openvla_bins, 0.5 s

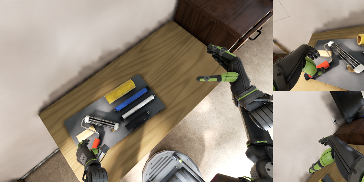R 228 -92 477, -88 -31 35, 39 -91 16, 96, tips 15 -12 123, 21 106 124, 4 106 125, -13 107 122, -28 104 102. L -221 271 732, 7 2 100, 92 38 -7, 45, tips 15 -17 124, 20 -77 125, 4 -76 125, -13 -77 122, -28 -79 109. Base. Camera 1668, 0 -38 -92

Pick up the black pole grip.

122 132 159 146 146 106 172 128 145 129 128 111 129 128 111 128 128 111 128 129 116 133 165 107 132 128 129 151 129 128 129 128 129 126 128 128 126 128 128 126 128 128 127 127 128 128 128
